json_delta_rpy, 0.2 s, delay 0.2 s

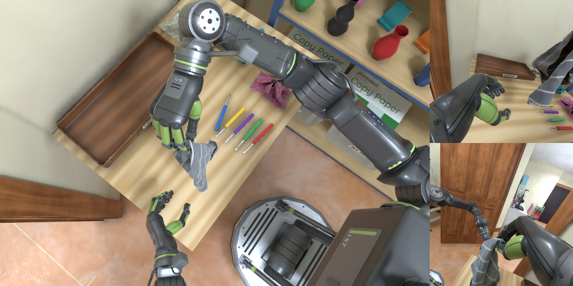R 497 12 384, -37 36 -86, 0 92 38, 0, tips 15 44 122, 22 56 125, 4 54 124, -12 51 122, -28 53 109. L 476 115 138, 8 -82 -56, -100 -7 -4, 39, tips 15 -20 124, 21 -74 125, 4 -74 125, -13 -75 122, -28 -76 109. Base. Camera 375 97 933, 14 -21 -97, -81 -59 1

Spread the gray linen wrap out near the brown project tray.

{"left": {"position": {"x": 0.3, "y": -22.0, "z": 1.8}, "rotation": {"roll": -1.2, "pitch": 0.0, "yaw": 0.0}, "grip": 0.43, "thumb": {"thumb_x": -0.1, "thumb_y": 0.8, "thumb_z": 1.0}, "ring": {"ring_x": 0.0, "ring_y": -1.3, "ring_z": 0.0}}}
